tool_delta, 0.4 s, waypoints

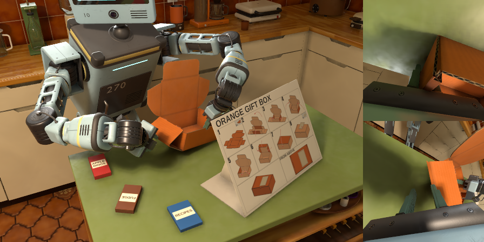R -122 681 995, 22 66 72, 53 -70 48, 38. L 92 743 1201, -35 90 28, -71 -6 -70, 16. Base. Camera 762, -1 51 86, 100 2 0

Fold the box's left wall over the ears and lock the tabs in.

R497494502500495500503 L502501501500499501497 B500500501
